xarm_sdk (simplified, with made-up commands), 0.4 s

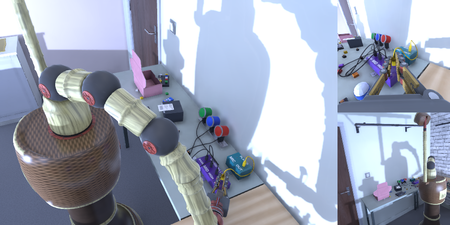R 575 -332 87, 68 72 -15, 73 -69 2, 11. Base. Camera 92 -829 992, 31 71 -63, 92 -40 1
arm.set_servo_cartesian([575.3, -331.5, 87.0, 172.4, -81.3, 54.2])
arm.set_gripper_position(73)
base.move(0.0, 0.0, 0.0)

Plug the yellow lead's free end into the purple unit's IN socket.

arm.set_servo_cartesian([575.6, -330.9, 78.0, 172.4, -81.3, 54.2])
arm.set_gripper_position(3)
base.move(-0.1, 0.0, 0.0)
